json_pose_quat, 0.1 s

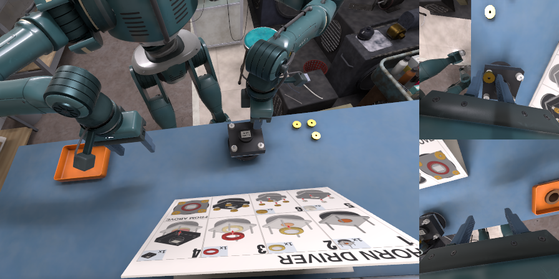R 426 -189 163, 0 -1 -100, -36 -93 1, 68. L 456 132 91, 0 0 -100, 88 -47 0, 31. Base. Camera 705 -56 587, -45 8 -89, 41 90 -13
{"right": {"position": [0.426, -0.189, 0.163], "rotation": [0.004, 0.983, -0.181, 0.003], "gripper": 0.068}, "left": {"position": [0.456, 0.132, 0.091], "rotation": [0.002, -0.857, -0.516, 0.001], "gripper": 0.031}, "base": [0.000, 0.000, 0.000]}

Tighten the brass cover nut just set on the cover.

{"right": {"position": [0.426, -0.189, 0.164]}, "left": {"rotation": [0.002, -0.731, -0.683, 0.001]}}
